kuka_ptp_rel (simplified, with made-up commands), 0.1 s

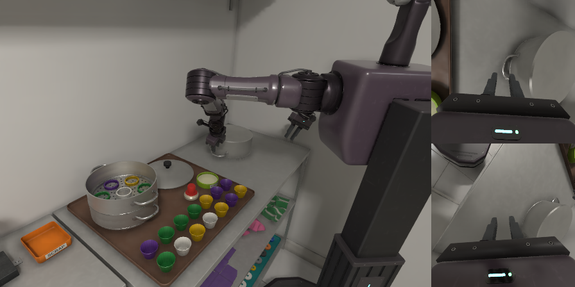R joints 82 19 -96 76 -60 9 -36, 532 32 139, -3 40 -91, -5 91 40, 26. L joints 89 81 -119 100 -32 -9 -22, 504 422 88, 46 -6 -89, 71 -58 41, 26. Torso joints 846. Base. Camera -609 560 676, 89 -11 -45, -9 -99 6

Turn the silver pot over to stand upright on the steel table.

R: PTP_REL {A1 0.00, A2 -0.04, A3 -0.01, A4 -0.07, A5 0.00, A6 0.03, A7 -0.02}
L: PTP_REL {A1 -1.00, A2 -1.52, A3 -0.21, A4 -1.80, A5 1.25, A6 0.83, A7 -0.29}
